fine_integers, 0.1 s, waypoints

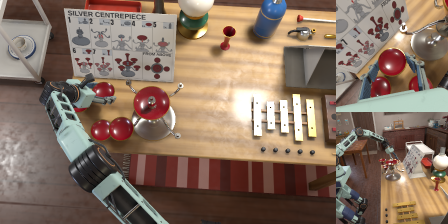R 605 336 111, 42 -37 -83, -59 -81 7, 83. Base. Camera 69 57 1381, 35 2 -94, 7 -100 1
60517,33608,11136,26649,-8344,7780,8304,0,0,0

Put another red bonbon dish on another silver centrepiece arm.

61060,33708,12875,27298,-7369,7588,7342,13,-50,-1
